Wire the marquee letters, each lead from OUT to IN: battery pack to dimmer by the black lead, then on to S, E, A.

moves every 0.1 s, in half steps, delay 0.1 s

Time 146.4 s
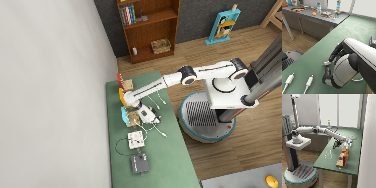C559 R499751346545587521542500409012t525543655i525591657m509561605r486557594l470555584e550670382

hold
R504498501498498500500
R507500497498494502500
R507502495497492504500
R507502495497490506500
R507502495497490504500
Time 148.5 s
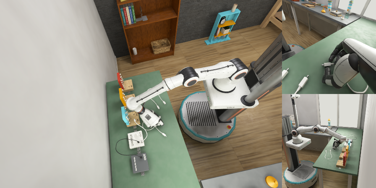C559 R502757342535590524557500418012t525543655i525591657m509561605r486557594l470555584e551668377

hold
Ri500499500
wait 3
Rt499500500
hold
Rt499502500i500497500
Rt500505500i500495500
Ri500495500
Ri500495500
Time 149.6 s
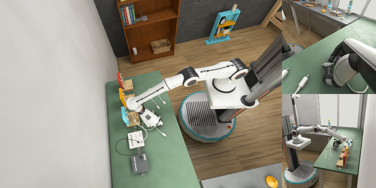C559 R502757342535591524557500418006t524547655i525587657m509561605r486557594l470555584e551668377

Rt500502500i501495500
Rt500502500i501494500
Rt500498500i500499499
Rt500501499i500498498m500500499r500501499l501500499
Rt501504497i501496497m500500496r500500496l501501496
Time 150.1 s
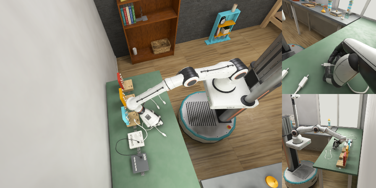C559 R502757342535591524557500418002t524548654i526582656m509561604r486557593l470555584e551668377

Rt501508497i501492497m500500495r500500496
Rt501505498i501495498m500500495r500500496l501501496
Rt499502500i500497499m500500495r500500496l501501496
Rt499501500i500498499m500500496r500500496
Rm500500496r499501496l500501497
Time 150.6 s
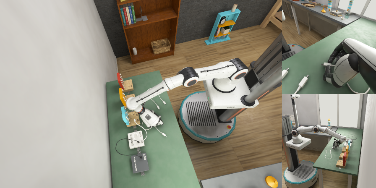C559 R502757342535590524557500418000t525550654i526580656m509562597r486557587l470557578e551668377

Rm500501496r499501497l500501497
Rt500503499l500501498
R502494500t501506498i501494497m500501498r500502498
R502488502t501507497i502493496m500501498r500502498l500501499
R502478502t501508497i502492496m500501497r500501497l500501498
